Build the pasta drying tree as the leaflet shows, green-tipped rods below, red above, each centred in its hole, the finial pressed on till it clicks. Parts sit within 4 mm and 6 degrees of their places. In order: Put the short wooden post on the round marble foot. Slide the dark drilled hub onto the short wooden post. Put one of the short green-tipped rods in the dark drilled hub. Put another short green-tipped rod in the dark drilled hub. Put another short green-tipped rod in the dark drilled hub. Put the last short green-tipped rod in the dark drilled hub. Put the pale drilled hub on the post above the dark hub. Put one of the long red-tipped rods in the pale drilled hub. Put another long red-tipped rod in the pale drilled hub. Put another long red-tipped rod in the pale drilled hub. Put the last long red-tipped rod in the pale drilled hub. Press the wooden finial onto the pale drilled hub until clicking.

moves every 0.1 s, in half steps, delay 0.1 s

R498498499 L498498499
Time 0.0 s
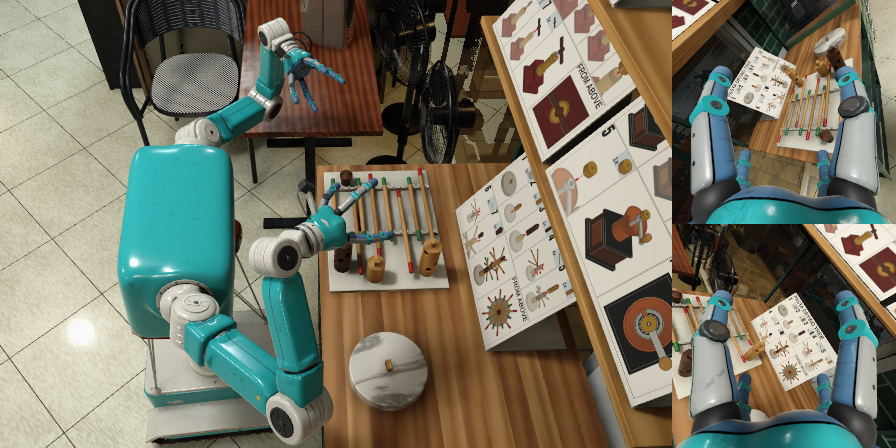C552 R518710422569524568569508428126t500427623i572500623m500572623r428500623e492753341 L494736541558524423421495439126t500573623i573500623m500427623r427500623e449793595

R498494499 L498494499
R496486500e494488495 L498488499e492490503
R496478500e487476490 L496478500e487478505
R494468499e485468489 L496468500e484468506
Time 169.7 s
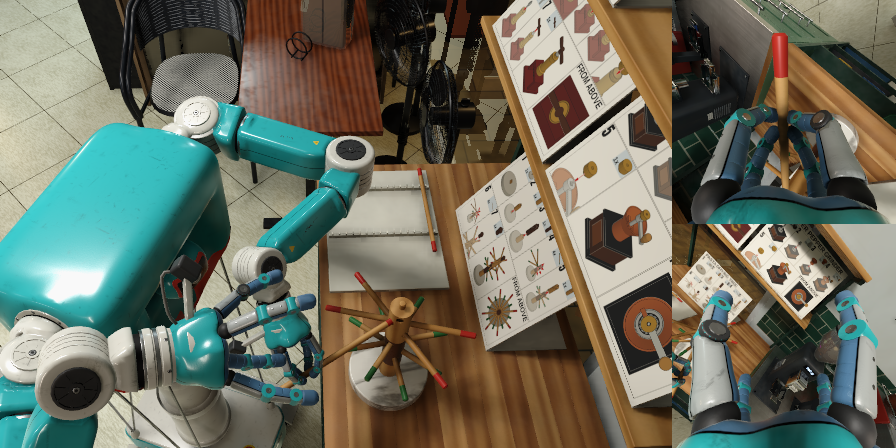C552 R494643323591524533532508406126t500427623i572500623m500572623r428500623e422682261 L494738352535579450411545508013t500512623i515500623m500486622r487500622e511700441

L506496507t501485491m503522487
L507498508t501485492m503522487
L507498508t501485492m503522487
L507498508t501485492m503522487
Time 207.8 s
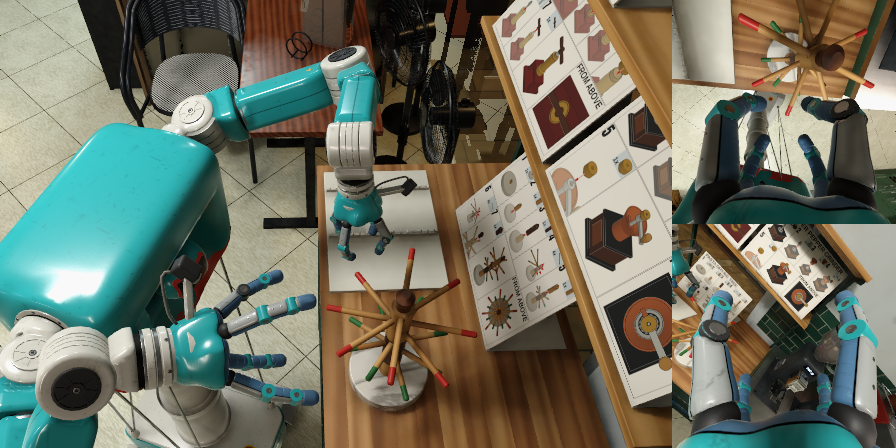C552 R494643323591524533532508406126t500427623i572500623m500572623r428500623e422682261 L517704398513598486582481446053t500534623i534500623m500467623r467500623e510673475

hold
hold
hold
hold
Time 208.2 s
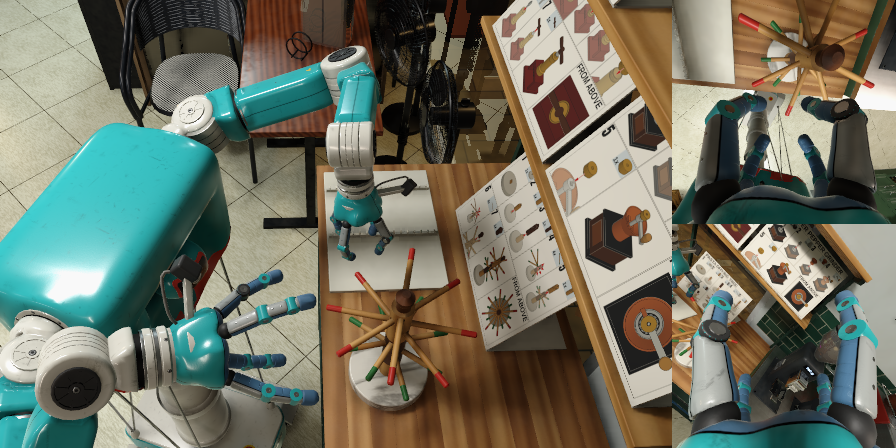C552 R494643323591524533532508406126t500427623i572500623m500572623r428500623e422682261 L517704398513598486582481446053t500534623i534500623m500467623r467500623e510673475

hold
hold
hold
hold
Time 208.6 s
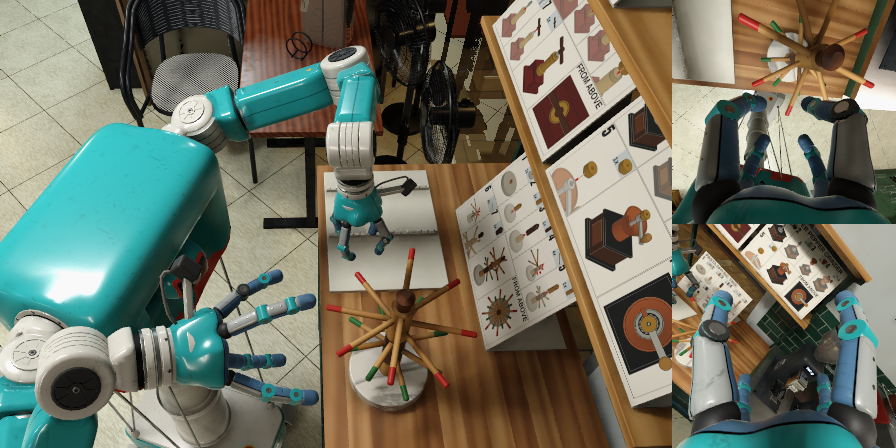C552 R494643323591524533532508406126t500427623i572500623m500572623r428500623e422682261 L517704398513598486582481446053t500534623i534500623m500467623r467500623e510673475

done
